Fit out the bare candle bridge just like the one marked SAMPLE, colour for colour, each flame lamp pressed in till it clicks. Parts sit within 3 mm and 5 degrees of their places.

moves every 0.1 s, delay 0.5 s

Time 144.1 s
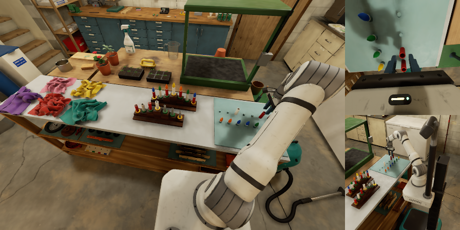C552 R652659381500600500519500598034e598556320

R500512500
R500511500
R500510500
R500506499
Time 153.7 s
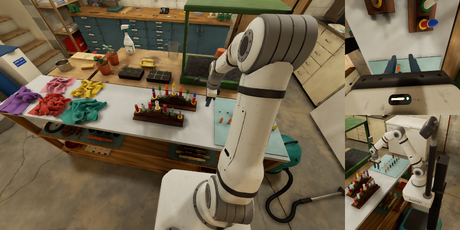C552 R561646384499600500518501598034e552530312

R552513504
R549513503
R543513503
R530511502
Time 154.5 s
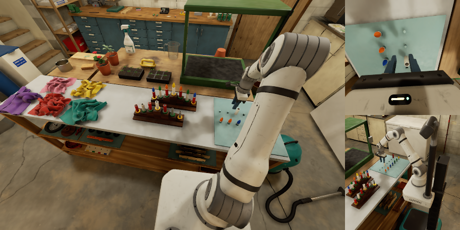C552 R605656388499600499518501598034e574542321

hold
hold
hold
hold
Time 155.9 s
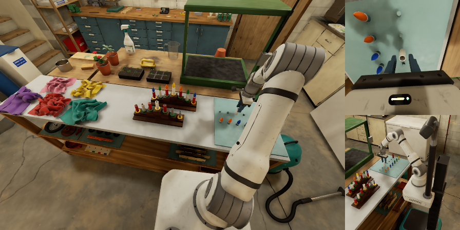C552 R612664388500600499518501598034e578547325

R500500500
R500500500501500500466
hold
R500499499500500500500
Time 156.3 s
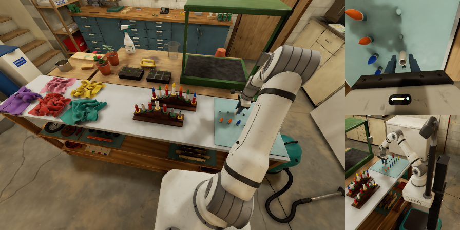C552 R612669388500600499518501598034e579549326

hold
R500500500
hold
hold
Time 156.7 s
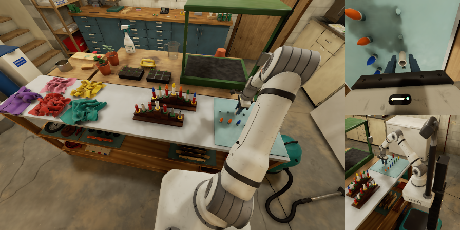C552 R612669388500600500518500598031e579549326

hold
R500491500
R498482500
R486475498
R471473497
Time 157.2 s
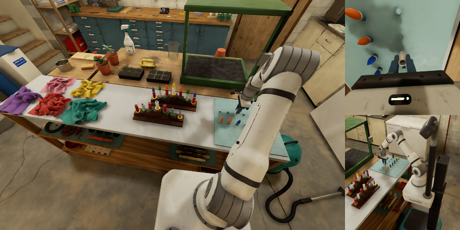C552 R612669388500600500518500598019e579549326

R458475496
R451479495
R449483494
R448484495
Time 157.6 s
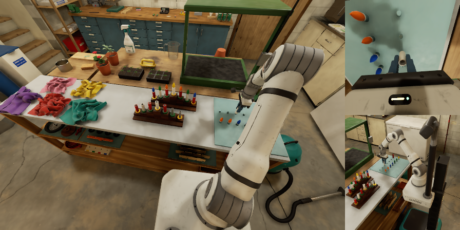C552 R610663388500600500518500598019e576545324

R448485495
R448485494
R448485494
R447485495
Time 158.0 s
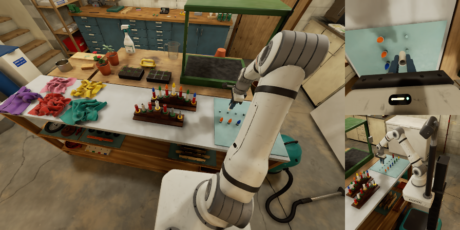C552 R591653386501600500518500598019e565536318

R447485495
R448485494
R448486494
R447486495
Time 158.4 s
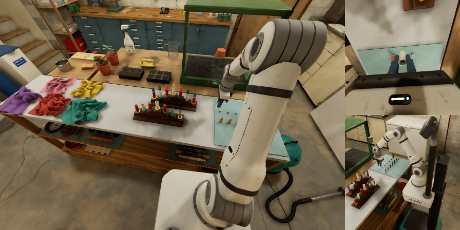C552 R568647384501600500518500598019e554530312

R447486495
R448486495
R448485495
R448485495
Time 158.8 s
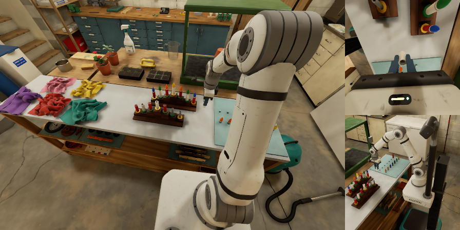C552 R546641381501600500519499598019e544526307

R451487495
R456490495
R468496497
R480501498
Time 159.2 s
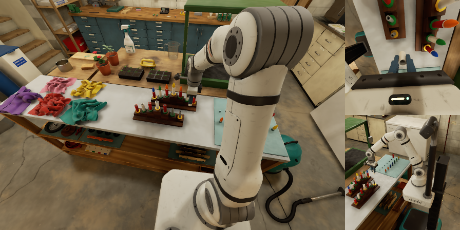C552 R523635379500600500519499598019e536525302

R491502499
R497500500
hold
hold
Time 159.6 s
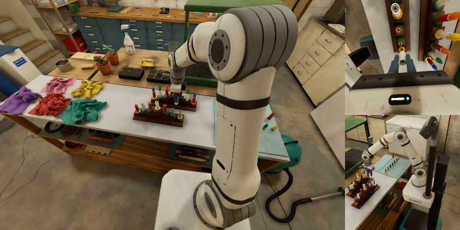C552 R505631377500600500519499598019e530524301

hold
hold
hold
R501510500
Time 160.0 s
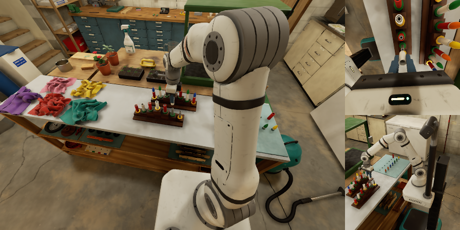C552 R502631377500600500518500598019e529525301

R501520500
R500524500
R500521500
R500518500
R500518500
R500525500
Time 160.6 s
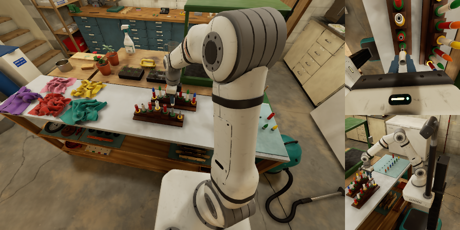C552 R503635377500600500519500598019e528526303

R500531499
R500526500
R500516500
R500507500
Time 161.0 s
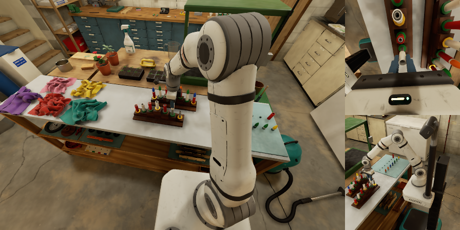C552 R502644377500600500518500598019e526528307

hold
hold
R500500500500500500515
hold
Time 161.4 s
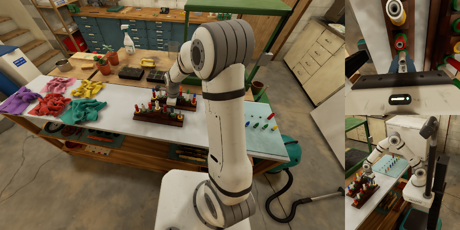C552 R502654377500600500518500598019e525532313

hold
hold
hold
hold
hold
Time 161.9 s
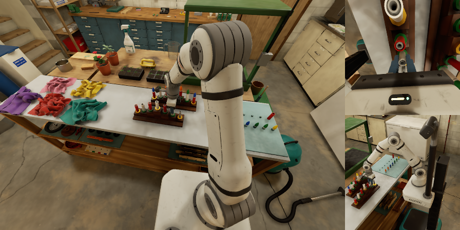C552 R502655377500600500518500598019e524532313

hold
R500489499
R503478499
R514471500
R527472500
R541481501
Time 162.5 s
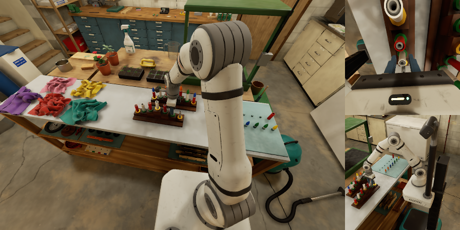C552 R502655377500600500518500598034e524532313

R551492500
R556499500
R556501501
R556502500
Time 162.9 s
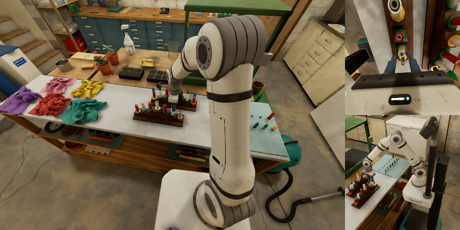C552 R508644377500600500519500598034e529528307

R556503500
R556503500
R556504501
R556504501
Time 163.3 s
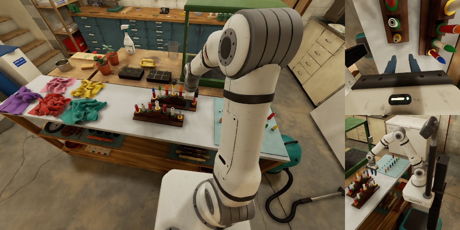C552 R531643377499600500519500598034e539526305

R555505501
R555505500
R556505500
R556505500
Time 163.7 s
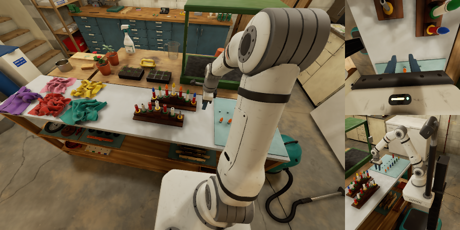C552 R555644377499600500518500598034e548526306

R556505500
R555505501
R555506501
R555506500
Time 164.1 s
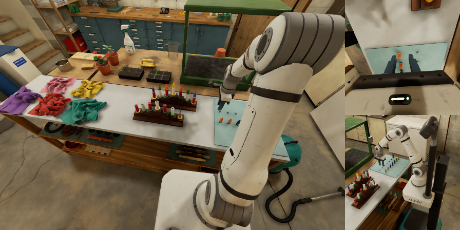C552 R579646378499600500518500598034e558529309

R556506500
R556507501
R555507501
R555507500
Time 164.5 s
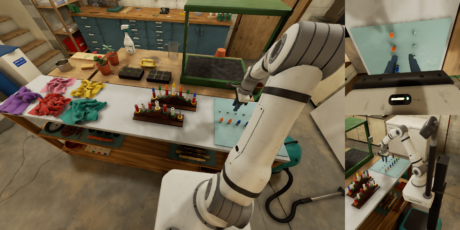C552 R603648378499600500518500598034e570533312

R555508500
R555509500
R555509501
R551509500
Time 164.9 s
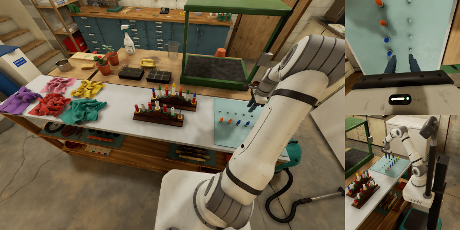C552 R627651378499600500518500598034e582541315

R546510500
R533510500
R520508500
R509504500
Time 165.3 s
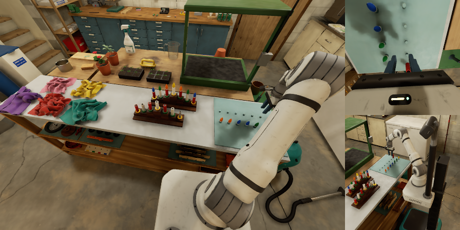C552 R650655378499600500518500598034e596552318

hold
hold
hold
hold
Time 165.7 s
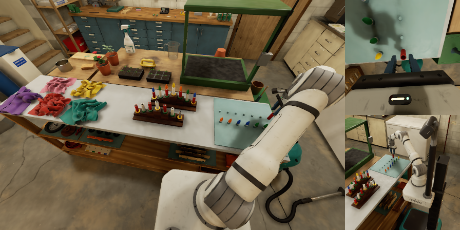C552 R665659378499600500518500598034e604562319

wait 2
R499504500
R498509500
R499512500
R500512500
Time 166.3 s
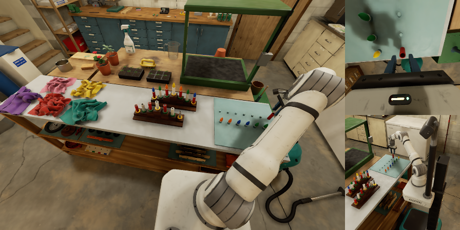C552 R666659378500600500519500598034e605563319

R500512500
R500512500
R500511500
R500510500
hold
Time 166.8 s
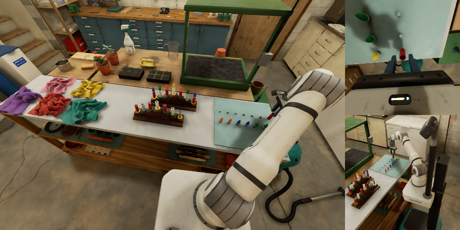C552 R665663378500600500519500598034e605564320

hold
R500500500500500500466
hold
hold
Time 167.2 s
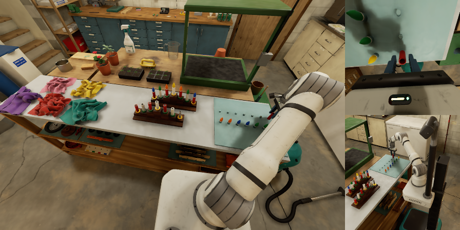C552 R665668378500600500519500598034e606567321

hold
hold
hold
hold
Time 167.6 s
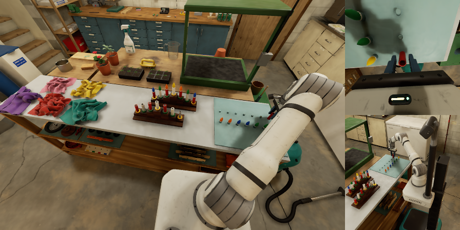C552 R665669378500600500519500598031e606567321

hold
R500490499
R497481499
R483475499
R467476499
R455479499
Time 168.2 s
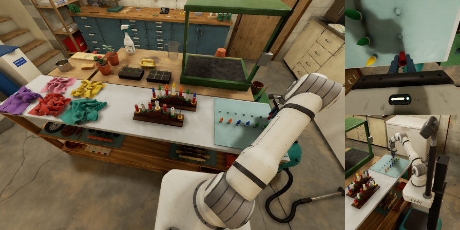C552 R665669378500600500519500598019e606567321

R449484499
R446487499
R445489499
R445489498
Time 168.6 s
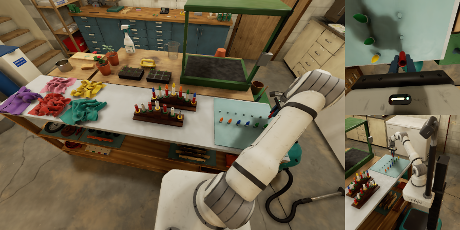C552 R661662378500600500519500598019e601558319

R446489498
R446489499
R445490499
R445490499
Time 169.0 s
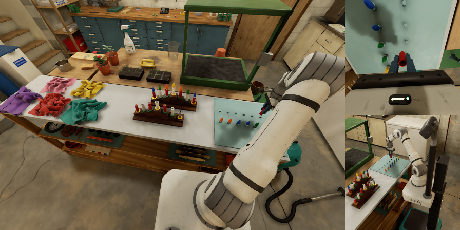C552 R639655378500600500519500598019e588545316

R445490498
R445490498
R445491499
R446491499
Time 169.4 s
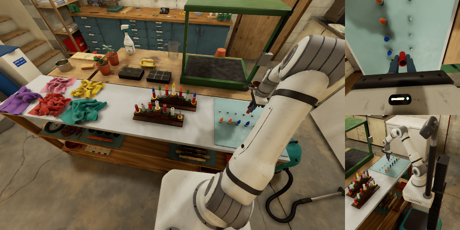C552 R616651377500600500519500598019e574536313

R446491499
R445490499
R445490499
R445491499
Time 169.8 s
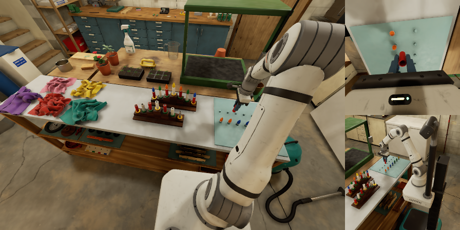C552 R592646377500600500519500598019e562529308

R446491499
R445491499
R445491499
R445491499
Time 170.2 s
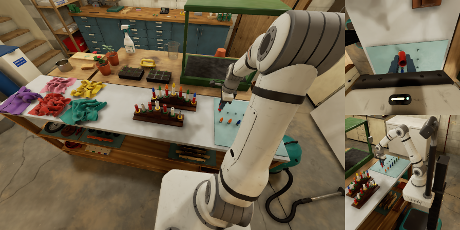C552 R568642376501600500519500598019e552525304

R446491499
R449493499
R454495499
R466499500
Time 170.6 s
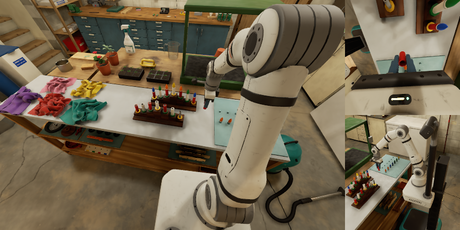C552 R545639376501600500519500598019e543524301

R479502500
R490502500
R497501500
hold
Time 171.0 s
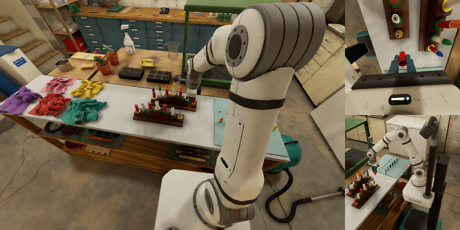C552 R522635375501600500518500598019e535523300

hold
hold
hold
hold
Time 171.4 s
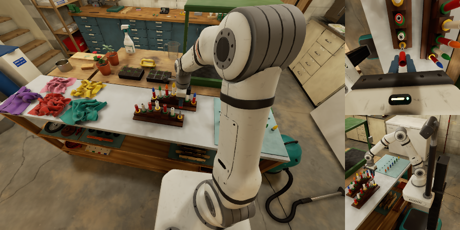C552 R514636375500600500518500598019e533524301

R500510500
R500520500
R500524500
R500522500
R501519499
R501519499
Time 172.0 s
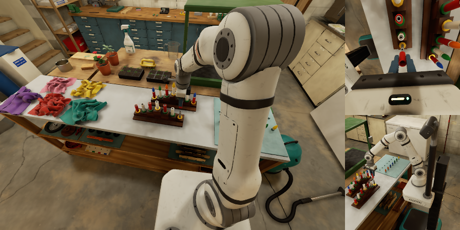C552 R514637375500600500518500598019e533524302

R500525500
R500530500
R500526500
R501516500
